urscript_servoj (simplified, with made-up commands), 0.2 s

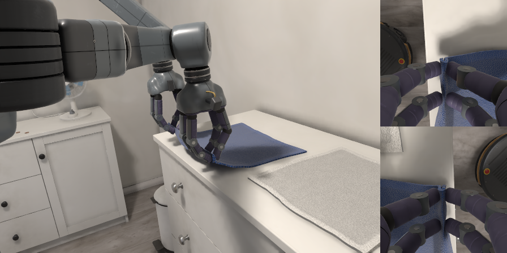R joints 85 -15 -94 82 84 -85 -126, 452 328 1012, 3 2 -100, -73 -68 -3, 2, tips 22 -12 176, 22 9 177, -22 8 177, -22 -12 176. L joints 28 140 -68 129 -67 45 34, 283 512 1012, 2 3 -100, 73 68 3, 1, tips 22 10 176, 22 -10 177, -22 -9 177, -22 12 176. Torso joints 728. Camera 673 -338 1313, -34 88 -31, 94 33 -10
right: servoj([1.4798, -0.2680, -1.6488, 1.4231, 1.4634, -1.4872, -2.1934])
right: rq_move(252)
right: set_thumb([0.022, -0.012, 0.176])
right: set_index([0.022, 0.009, 0.177])
right: set_middle([-0.022, 0.008, 0.177])
right: set_ring([-0.022, -0.012, 0.176])
left: servoj([0.4906, 2.4370, -1.1790, 2.2586, -1.1767, 0.7771, 0.5853])
left: rq_move(253)
left: set_thumb([0.022, 0.010, 0.176])
left: set_index([0.022, -0.010, 0.177])
left: set_middle([-0.022, -0.009, 0.177])
left: set_ring([-0.022, 0.012, 0.176])
set_torso([0.728])

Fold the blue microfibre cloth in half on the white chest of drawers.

right: servoj([1.5215, -0.2297, -1.5898, 1.5068, 1.5105, -1.5510, -2.1552])
right: rq_move(255)
right: set_thumb([0.022, 0.016, 0.162])
right: set_index([0.022, -0.029, 0.153])
right: set_middle([-0.022, -0.028, 0.153])
right: set_ring([-0.022, 0.025, 0.155])
left: servoj([0.5941, 2.5370, -1.1868, 2.3196, -1.1208, 0.8764, 0.5308])
left: rq_move(255)
left: set_thumb([0.022, -0.017, 0.161])
left: set_index([0.022, 0.029, 0.154])
left: set_middle([-0.022, 0.029, 0.153])
left: set_ring([-0.022, -0.025, 0.155])
set_torso([0.726])
